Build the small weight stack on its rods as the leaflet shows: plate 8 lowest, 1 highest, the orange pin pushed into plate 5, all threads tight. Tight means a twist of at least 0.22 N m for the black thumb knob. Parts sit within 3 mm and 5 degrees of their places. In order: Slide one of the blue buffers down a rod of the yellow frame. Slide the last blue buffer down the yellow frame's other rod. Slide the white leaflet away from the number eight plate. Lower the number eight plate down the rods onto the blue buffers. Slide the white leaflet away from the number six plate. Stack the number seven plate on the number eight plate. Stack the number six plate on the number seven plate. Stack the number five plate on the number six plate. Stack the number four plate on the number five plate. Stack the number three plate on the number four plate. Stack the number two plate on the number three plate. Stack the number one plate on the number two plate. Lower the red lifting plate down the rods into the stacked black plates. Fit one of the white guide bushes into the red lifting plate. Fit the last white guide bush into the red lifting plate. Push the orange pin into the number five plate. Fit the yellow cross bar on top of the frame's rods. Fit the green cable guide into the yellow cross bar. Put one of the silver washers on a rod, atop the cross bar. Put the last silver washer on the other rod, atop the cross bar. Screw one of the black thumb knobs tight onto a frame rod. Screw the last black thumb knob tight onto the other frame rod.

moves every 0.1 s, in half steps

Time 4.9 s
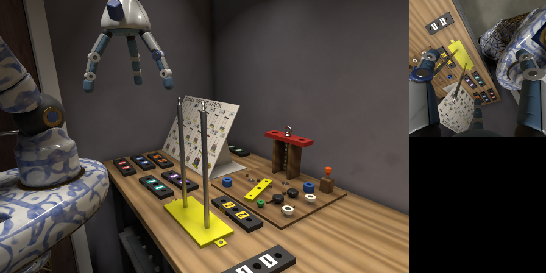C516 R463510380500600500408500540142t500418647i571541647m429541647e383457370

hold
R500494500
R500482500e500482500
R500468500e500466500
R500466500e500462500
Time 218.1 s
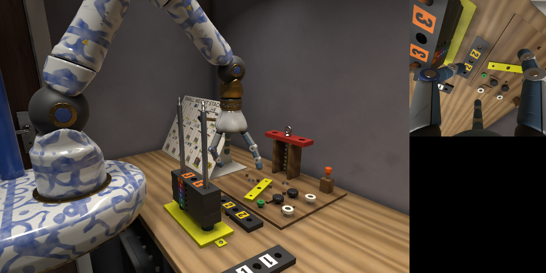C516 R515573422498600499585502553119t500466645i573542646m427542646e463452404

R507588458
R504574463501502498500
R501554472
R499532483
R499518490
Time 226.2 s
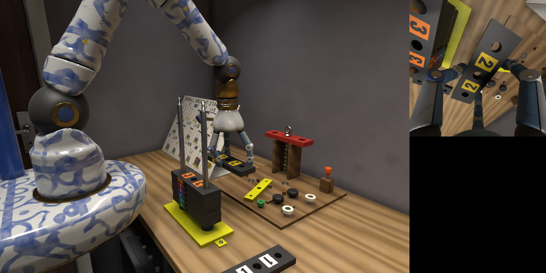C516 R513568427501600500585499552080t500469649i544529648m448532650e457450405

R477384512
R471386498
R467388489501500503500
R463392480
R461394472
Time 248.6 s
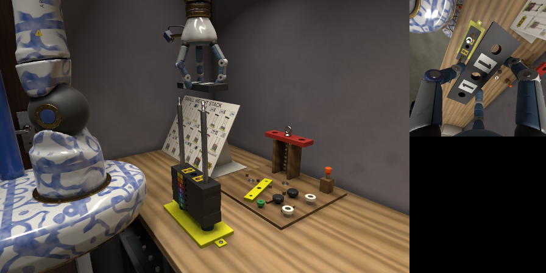C516 R496514418500600500584500554076t500467649i550530651m461526648e423440385

hold
hold
hold
R494494491499500502500
R486494480499498502500
R476496467499496502500
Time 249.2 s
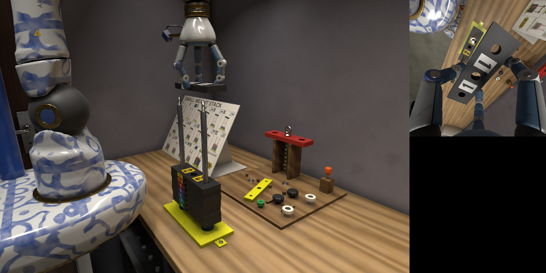C516 R494514415499600500584501555076t500467649i550530651m461526648e421440384

R469498458500494504500
R474506466
R485516479498498503500
R492522490
R498524496
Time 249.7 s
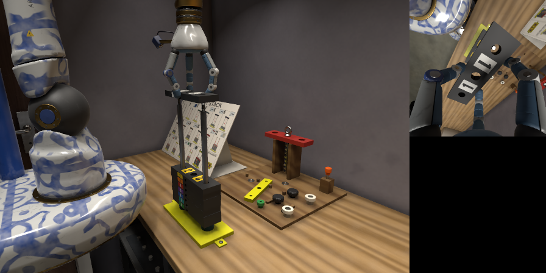C516 R489520409496600499582503557076t500467649i550530651m461526648e416440384

R500522500
R500518500
R500512500
R502504501
R501500498
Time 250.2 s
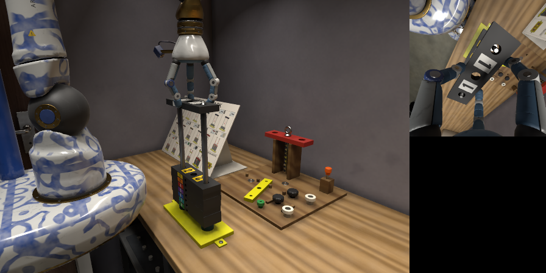C516 R490525409496600499582504557076t500467649i550530651m461526648e418440384

R499498497
R497498498
R496496500
R496496502
R498498503
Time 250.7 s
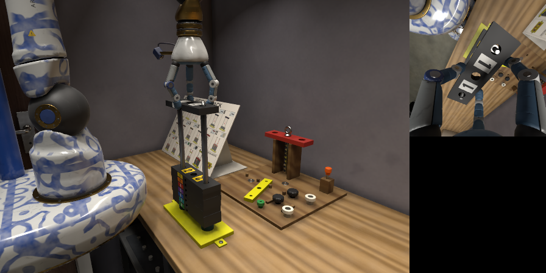C516 R489525409496600499582503557076t500467649i550530651m461526648e418440384

R500500500
R501502498
hold
hold
hold
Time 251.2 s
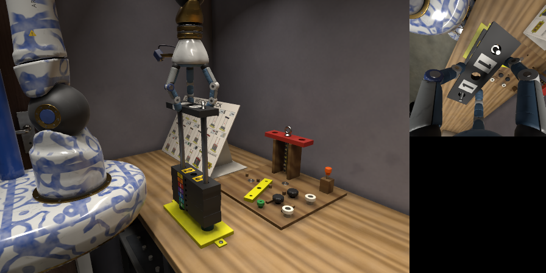C516 R489527409496600499582504557076t500467649i550530651m461526648e418440384

R500506500
R500522500
R498548499
R498570499
R500588500
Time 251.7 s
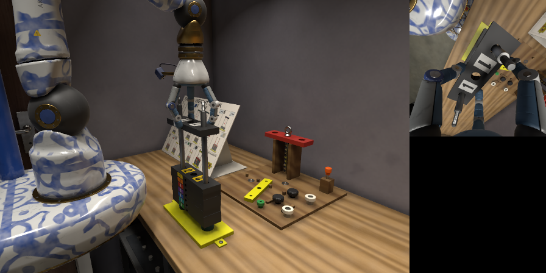C516 R489540409496600499582504557076t500467649i550530651m461526648e423440384

R500596500
R498596499
R498586499
R498566499
R498548499
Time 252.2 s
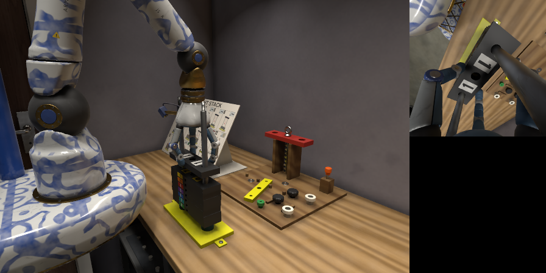C516 R489564409496600499582504557076t500467649i550530651m461526648e440441386

R498532499
R498520499e524506496
R499512502e518504494
R500508500e513504498
Re504502500
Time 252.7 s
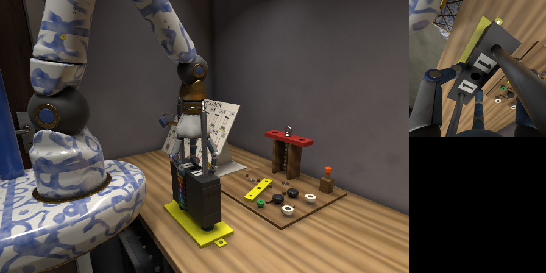C516 R489569409496600499582503557076t500466649i550530651m461526647e447443385

R498498499
hold
hold
Rt500491500i503502501m487508500
Rt500486499i505503500m488507500
Rt500485499i505503500m485509499
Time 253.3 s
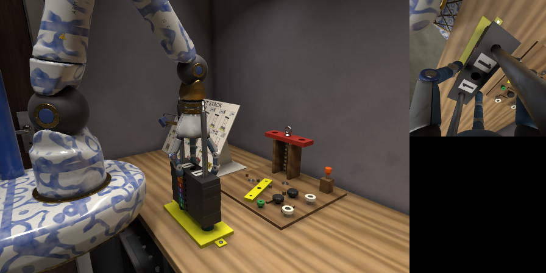C516 R489569409497600499582503557093t500457648i553533651m451532648e447443385

R500504500t500492499i507503499m490507499
R500504500t500504501i506502500m495503501
Rt500508500i506503499m497501501
Rt500508500i510505498m495500501
Rt500505499i511506496m493501500
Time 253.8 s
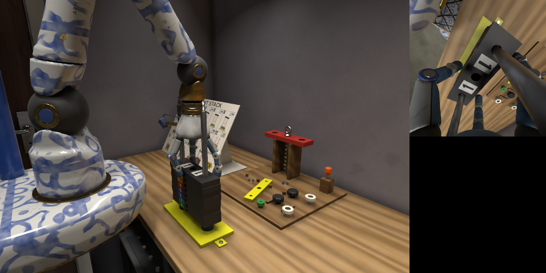C516 R489570409496600499582503557106t500460648i564538649m441536648e447443385

Ri511505496m493502499
Rt500501499i507503497m493503499
Rm493503498
Rm494503498
R500498500m494503499
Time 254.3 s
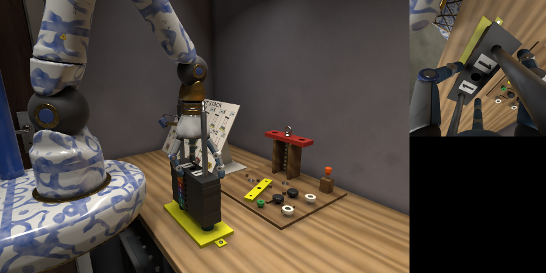C516 R489570409496600499582503557119t500462647i573542646m431540646e447443385

R497486498t500501499m496502499
R495470497
R493442496t500502500m499500500
R497414498t500502500
R500398500
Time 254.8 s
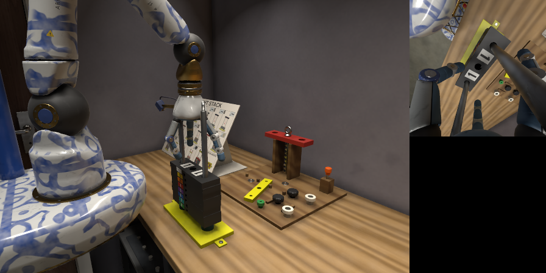C516 R488555408497600499582503557120t500464646i573542646m427542646e435440385

R502394501500500500500
R505406503
R507426504
R509450505
R505470503
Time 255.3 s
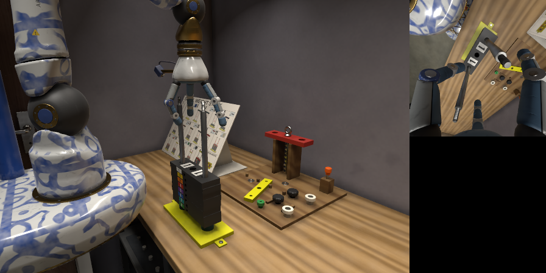C516 R489535409497600499582503557120t500465646i573542646m427542646e421440385

R503486502
hold
hold
hold
Rt500490501m501500500
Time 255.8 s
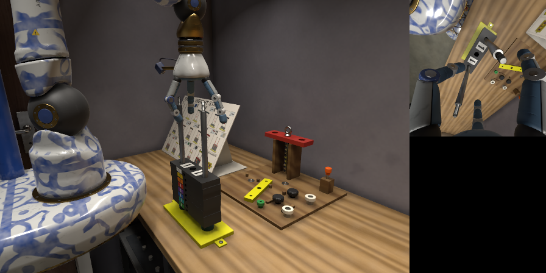C516 R490534410497600499582503557120t500464646i573542646m427542646e421440385

Rt500479502i499500500m502499500
Rt500468502i499499501m502499501
Rt500470501i499499501
Rt500477499
Rt500487498i499500500
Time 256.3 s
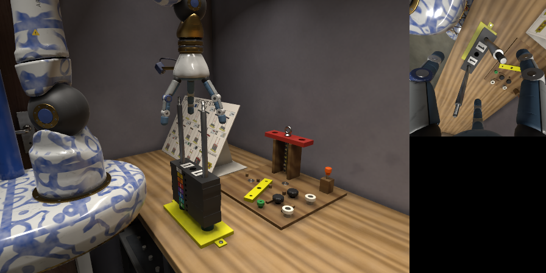C516 R490534410497600499582503557142t500423648i572541647m429541647e421440385

Rt500493498i499500500
hold
hold
R512502507501500498500t500503500i498499500m503498500
R526504518t500509500i493496500m507496500
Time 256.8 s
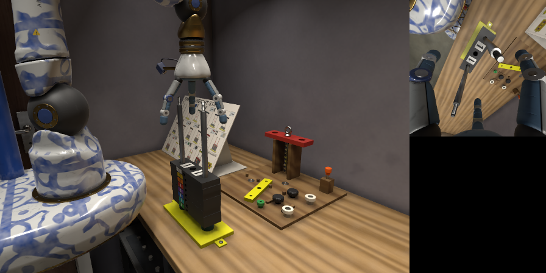C516 R491535411498600500582502557142t500421647i569540647m431540647e422440385

R550510537502500497500t500512500i490494500m510494500
R572514555503500495500t500510500i491495500m509495500
R587518569504502493500t500507500i491495500m509495500
R595520574505502491500t500505500i491495500m509495500
R597522575505500491500t500505500i491495500m509495500
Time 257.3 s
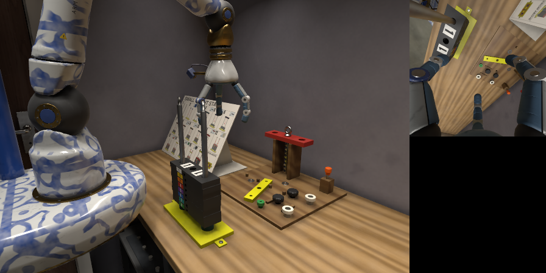C516 R512539427502600502583497556110t500435647i554531647m446531647e445442387

R599522576506500490500t500506499i491495499m509495499
R599520576506502490500t500507500i491495500m509495500
R599520576506502490500t500508500i490494500m510494500
R600520577506500490500t500508500i490494500m510494500
R599520576506500490500t500508500i490494500m510494500
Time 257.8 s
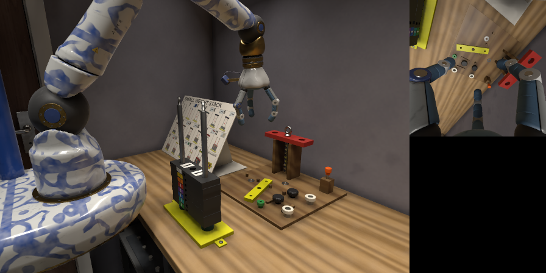C516 R536544446507600506583490555083t500446647i541524647m459524647e470455396

R595520574506500490500t500508500i490494500m510494500
R592520572506502490500t500508500i489494500m511494500
R578516561503502490500t500511500i489494500m511494500
R561512549502500492500t500512500i491494500m506496500
R543508533t500512500i495497500m505497500
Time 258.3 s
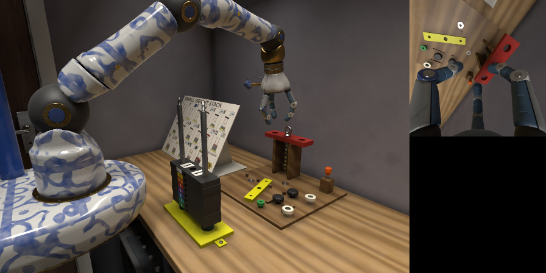C516 R559549464513599509583484554048t500463647i525514647m474515647e486473408

R528506519503500495500t500512500i497498500m504498500
R513502510t500503499i494497498m506497498
Rt500509497i485492494m515491494
Rt500504500i501500500m500499500
Rt500506499i496498498m504497498
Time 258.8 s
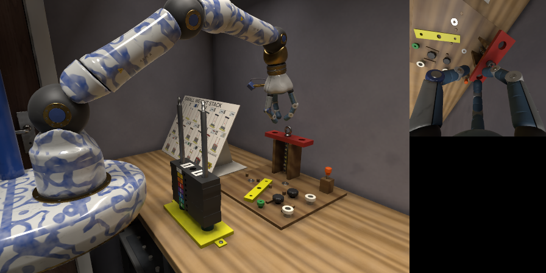C516 R562549466515598510582482554027t500475646i517510645m483510645e488477410

Rt500499502i507504503m493504503
Rt500499501
R503500499
R511504502500502500500
R525510506502504501500e509532524
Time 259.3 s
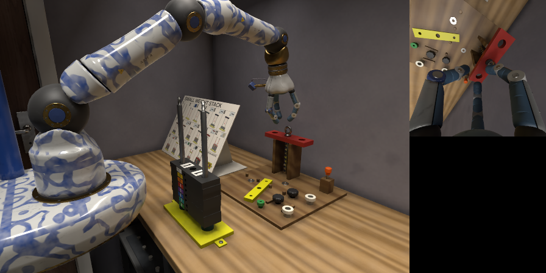C516 R563550466515598511583482553035t500474647i522513647m478512647e488478411

R531512514500504500500e509546543
R531506526500500496500e505546550
R522498532501498494500e500540542
R512496526500496496500e497530528
hold
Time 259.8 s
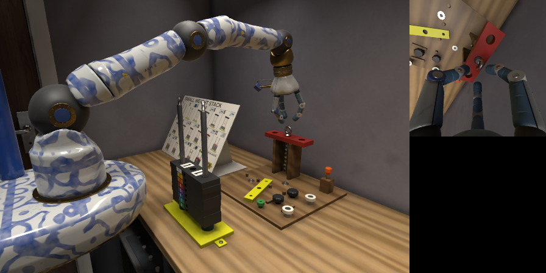C516 R569551472517598511582480553035t500474647i522513647m478513647e490489421

hold
hold
hold
R502514504
R505528508
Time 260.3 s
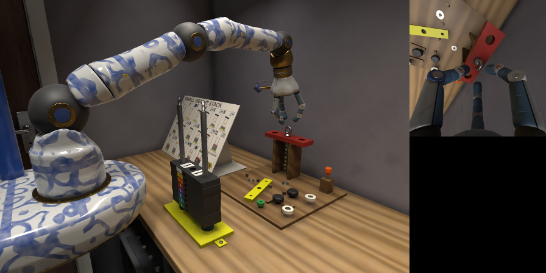C516 R569553472517598511582480553035t500474647i522513647m478513647e490490422

R507544511501500498500
R510550511
R508542507
R507528504
R503514502
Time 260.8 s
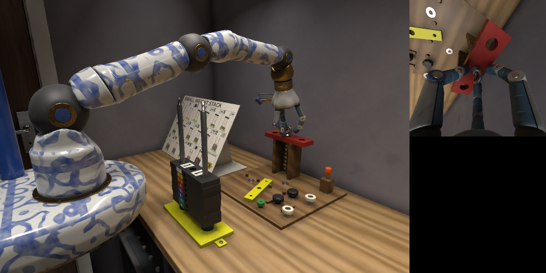C516 R571563474518598511582479553035t500474647i522513647m478513647e492497424

hold
hold
hold
Rt500505500i495497500m505497500
hold
Rt500505500i495497500m505497500
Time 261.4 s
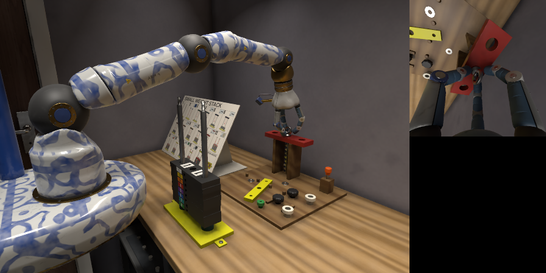C516 R572563474518598511582479553026t500479647i518511647m482510647e492497424

Rt500505500i495497500m505497500
Rt500505500i495497500m505497500
Rt500505500i495497500m505497500
Rt500505500i497498499m501500499
Rt500505500i500499499
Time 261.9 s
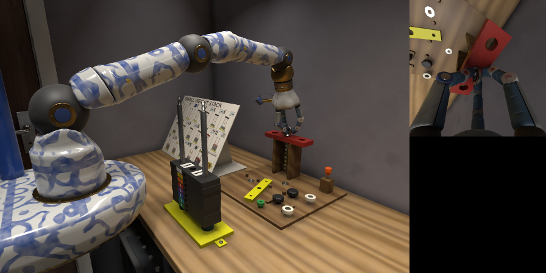C516 R572563475518598511582479553015t500486647i513508647m486509647e492497424

R498500499t500505500
Rt500504497i492495496m508495496
Rt500512492i480488488m520487489
Rt500520487i471482479m528482480
hold
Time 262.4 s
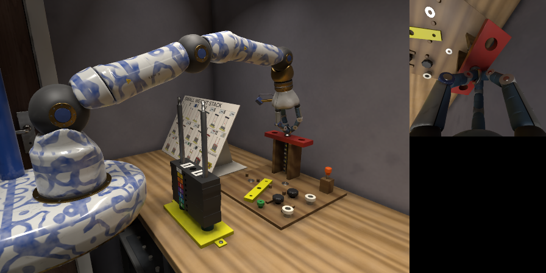C516 R571563475518598511582479553000t500492643i505506643m494506643e492497424

R500498500
Rt500516490i479485482m520485483
R500496500t500517489m521485482
R500492500
R500490500i479485482
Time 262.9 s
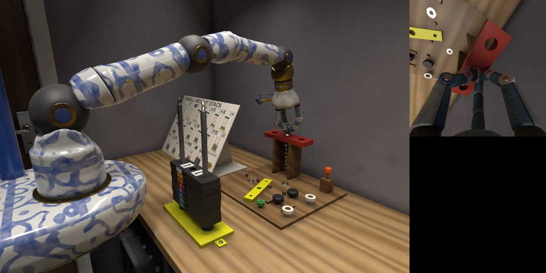C516 R571563474517598511582480553000t500492644i505505643m495505643e492497424

R500486500
R500484500
R502480501
R500478500
R498476499
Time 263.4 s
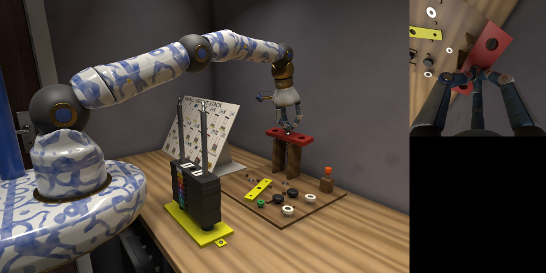C516 R572560475518598511582479553000t500491644i505503643m495502643e492497424

R498474499
R498472499
R498480499
hold
hold
hold
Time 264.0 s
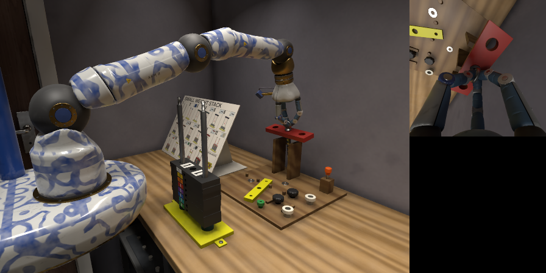C516 R572557475518598511582479553000t500491644i505503643m495502643e492497424

R490484494499500502500
R479476488497500505500
R465464476494498510500
R453456469492496514500
R440448461489496514500
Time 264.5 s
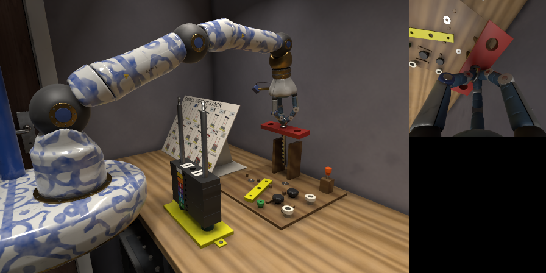C516 R565552471511599508582486555000t500491644i505503643m495502643e489489422

R432444454489498514500m520489483
R426442448493500512500
R423442442496500507500
R420442440
R418442438498500503500
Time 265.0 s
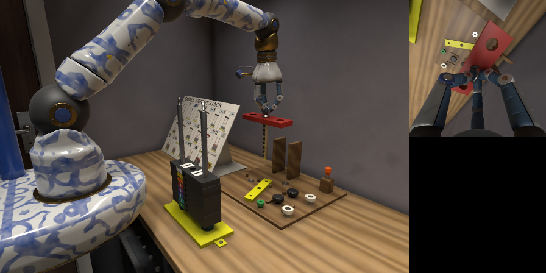C516 R546540457504600502582495557000t500491644i505503643m495502643e475464412

R418444438
R420444440
R418444438
R420444440499502502500
R420444440
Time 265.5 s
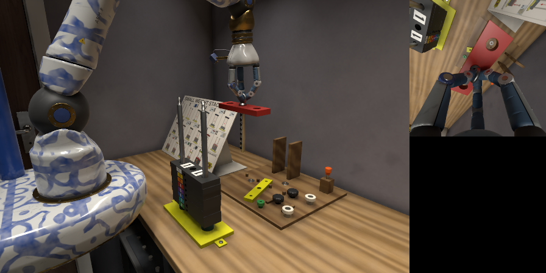C516 R525527441504600502582495556000t500491644i505503643m495502642e454447399

R418444438
R418444438
R421446441
R425448443
R432452450
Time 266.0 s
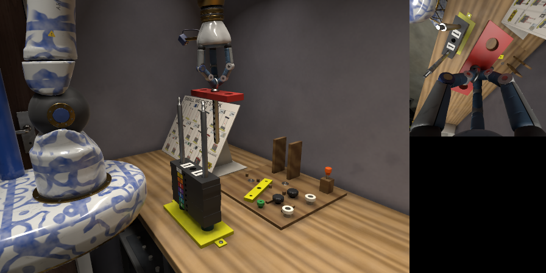C516 R504514425504600502583495556000t500492644i505503643m495502642e431440385

R443460459
R457468467
R471476478
R482482487
R492488493
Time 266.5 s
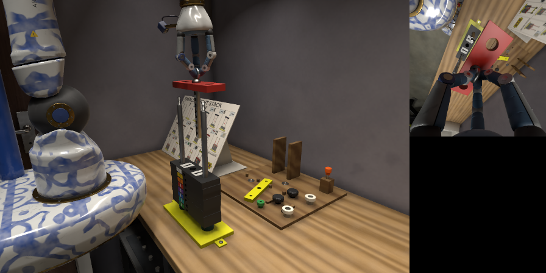C516 R494508417504600502583496556000t500491644i505503643m495502642e419440379

hold
hold
hold
R493492489
R488494477502500501500
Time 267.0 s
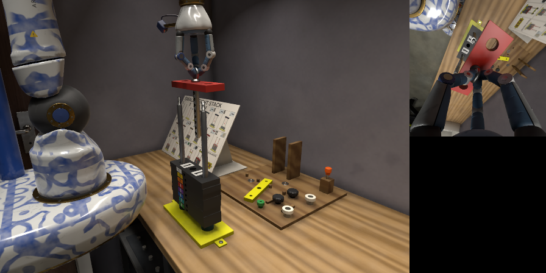C516 R493508416503600502583496556000t500492644i505503643m495502642e418440378

R482502464
R480510460501500498500
R484526472
R493542489
R501550498
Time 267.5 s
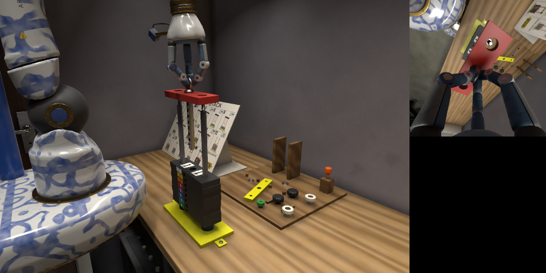C516 R490515409504600503583495556000t500491644i505503643m495502642e413440375

R500548500
R498538499
R498528499
R500518500
R498514499
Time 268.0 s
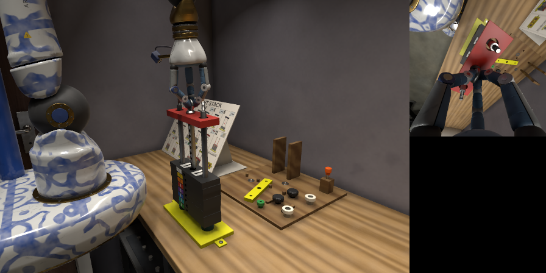C516 R490527409504600503583495556000t500491644i505503643m495502642e416440377

R497510501
R498506499
R500500500
hold
hold
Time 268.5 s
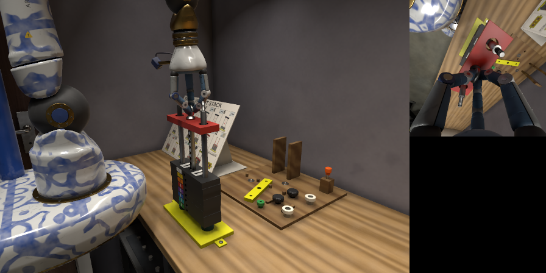C516 R490530409504600503583495556000t500491644i505503643m495502642e417440377

hold
R500506500
R500520500
R500514500
hold
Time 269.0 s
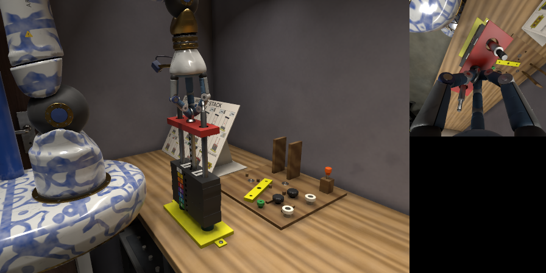C516 R490532409504600503583495556000t500491644i504503643m495502642e418440378

hold
R500496500
R500486500
R500484500
R500486500499500502500
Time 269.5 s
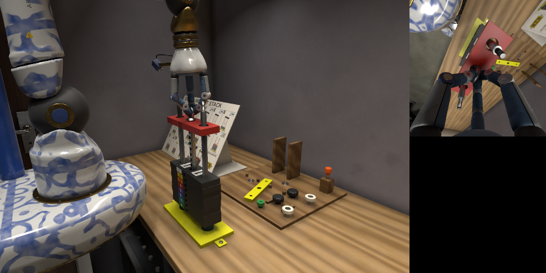C516 R490531409504600502583496556000t500491644i505503643m495502642e417440377

hold
R500494500
R498506499
R498516499
R500510500
